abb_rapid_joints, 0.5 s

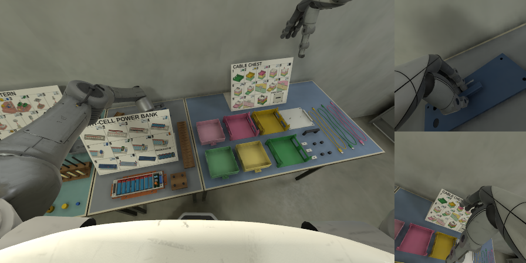R joints 69 72 -35 100 -107 89 -141, 630 -294 554, 0 0 -100, 100 0 0, 104, tips 9 -10 133, 25 112 135, 6 113 135, -11 113 131. L joints 68 31 -114 37 -112 33 -94, 762 319 24, 0 0 -100, -84 -54 0, 9, tips 16 -37 134, 26 -62 135, 7 -62 135, -11 -44 67. Torso joints 877. Base. Camera 129 0 784, 57 1 -82, 1 -100 0
T_ROB_R: MoveAbsJ [68.9,72.2,-34.9,99.6,-107.1,89.1,-141.4], vmax, fine, tool0;
T_ROB_R: g_MoveTo 103.7;
T_ROB_R: Set_thumb [8.8,-10.0,133.1];
T_ROB_R: Set_index [24.9,112.3,134.9];
T_ROB_R: Set_middle [6.5,112.7,135.3];
T_ROB_R: Set_ring [-11.4,113.1,131.3];
T_ROB_L: MoveAbsJ [68.1,30.7,-113.6,37.4,-111.6,33.4,-93.8], vmax, fine, tool0;
T_ROB_L: g_MoveTo 9.5;
T_ROB_L: Set_thumb [16.3,-36.7,133.8];
T_ROB_L: Set_index [25.5,-62.4,135.1];
T_ROB_L: Set_middle [6.9,-62.4,135.0];
T_ROB_L: Set_ring [-10.8,-43.5,66.7];
Set_torso [876.8];
Set_base [0.0,0.0,0.0];

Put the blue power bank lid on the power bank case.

T_ROB_R: MoveAbsJ [68.9,72.2,-34.9,99.7,-107.0,89.1,-141.4], vmax, fine, tool0;
T_ROB_R: Set_thumb [8.8,-9.9,133.1];
T_ROB_R: Set_middle [6.5,112.7,135.4];
T_ROB_L: MoveAbsJ [70.2,32.5,-114.4,41.5,-112.7,34.6,-91.4], vmax, fine, tool0;
T_ROB_L: g_MoveTo 0.0;
T_ROB_L: Set_thumb [17.3,-48.7,130.8];
T_ROB_L: Set_index [24.5,-56.4,133.1];
T_ROB_L: Set_middle [6.5,-56.6,132.6];
T_ROB_L: Set_ring [-10.8,-44.7,61.8];
Set_base [0.0,0.1,0.0];
